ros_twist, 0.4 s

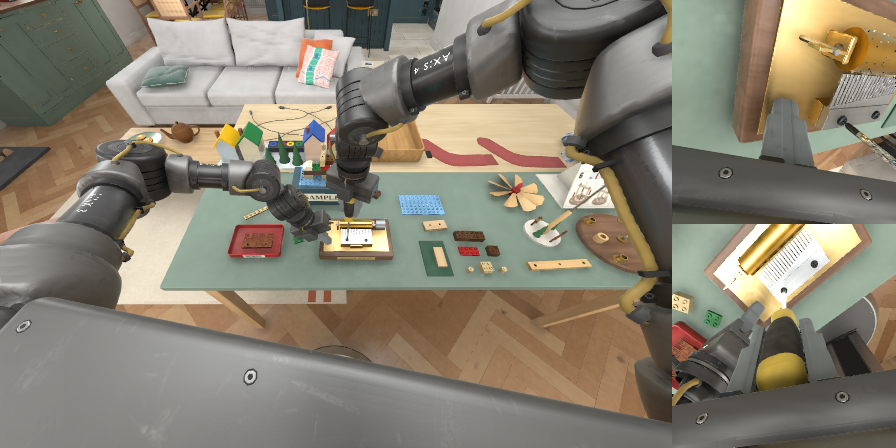R 492 42 217, 1 0 -100, -31 -95 0, 29. L 486 105 54, 8 -48 -88, 15 -86 48, 0. Base. Head 10 54. Camera 120 13 668, 57 10 -81, 17 -98 0

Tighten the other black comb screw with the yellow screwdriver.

right_twist: {linear: {x: 0.001, y: 0.002, z: -0.019}, angular: {x: 0.00, y: 0.00, z: -0.17}}
right_gripper: {position: 0.000}
left_twist: {linear: {x: 0.000, y: 0.000, z: 0.000}, angular: {x: 0.00, y: 0.00, z: 0.00}}
left_gripper: {position: 0.001}
cmd_vel: {linear: {x: 0.000, y: 0.000}, angular: {z: 0.000}}
head: {pan: 0.00, tilt: 0.00}
